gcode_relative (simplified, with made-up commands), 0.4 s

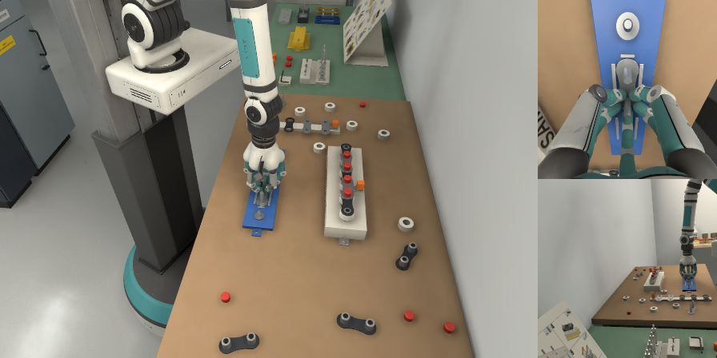R 390 -19 882, 0 0 -100, -88 48 0, 20, tips 0 -17 146, 17 -5 146, 10 15 146, -11 15 146, -18 -5 146. Base. Camera 805 -648 1620, -39 61 -69, 85 53 0

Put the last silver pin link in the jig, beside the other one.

G91 G1 X-2.7 Y5.4 Z42.0 A0.0 B0.0 C0.0 S23.1
M100 (thumb) 0.0 -1.8 0.5
M100 (index) 1.4 -0.6 0.3
M100 (ring) -1.1 1.4 0.0
